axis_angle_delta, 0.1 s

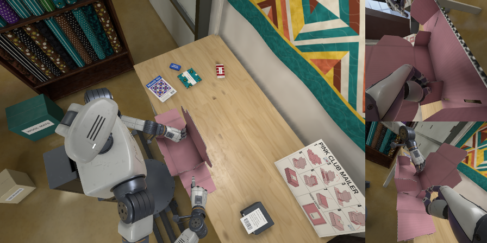R 299 -241 886, 17 30 -94, 46 82 34, 0, tips 33 78 95, 29 110 121, 5 41 64, -10 38 59, -22 37 54. L 377 85 858, 69 21 -69, -35 94 -6, 0, tips 17 -42 123, 21 -55 126, 3 -51 125, -10 -39 116, -28 -49 110. Base. Camera 217 -314 2021, 15 37 -92, 90 -43 -2

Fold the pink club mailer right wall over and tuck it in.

right position: -1.3 1.7 -0.3; rotation: 0.87 -0.40 -0.30 1.7; thumb: 0.1 0.0 0.0; index: 0.0 0.0 0.0; middle: 0.0 0.0 0.0; ring: 0.0 0.0 -0.1; little: 0.0 0.0 -0.1
left position: 0.2 0.3 -1.1; rotation: 0.08 0.99 -0.10 1.4; gripper: 0.0; thumb: 0.2 -3.2 -1.8; index: -0.2 2.2 -1.1; middle: 0.2 1.0 -0.5; ring: -0.2 -0.9 0.6; little: 0.0 -0.1 0.0
base: 0.0 0.0 0.0
